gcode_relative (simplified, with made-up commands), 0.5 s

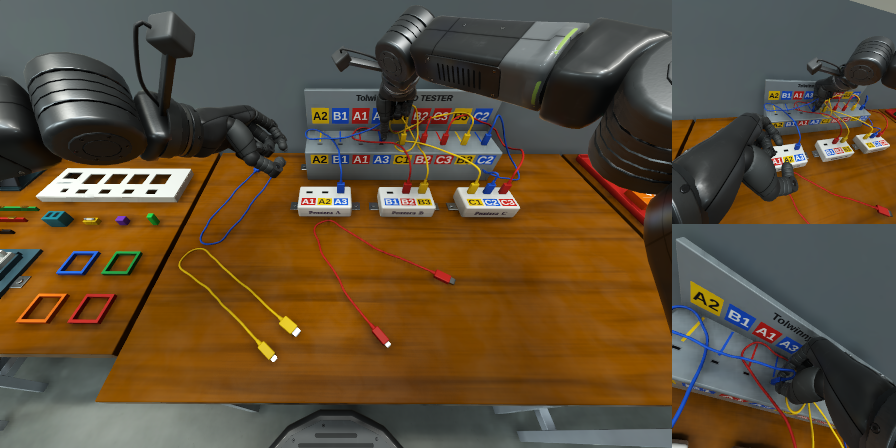R 742 -110 118, -1 -1 -100, 98 -19 0, 0, tips 12 38 125, 16 55 126, 6 45 63, -10 43 56, -22 42 51. L 532 79 190, 4 -71 -71, -100 -5 0, 15, tips 17 -25 106, 17 -68 107, 7 -43 74, -10 -40 66, -21 -39 60. Base. Head 0 36. Camera 200 1 424, 65 0 -76, 0 -100 0

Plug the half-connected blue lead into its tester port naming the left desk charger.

T1 G91 G1 X-0.9 Y-1.0 Z-12.6 A-0.2 B-0.3 C-1.4 S0.0
T2 G91 G1 X-0.4 Y0.2 Z0.2 A0.0 B0.0 C0.0 S15.9
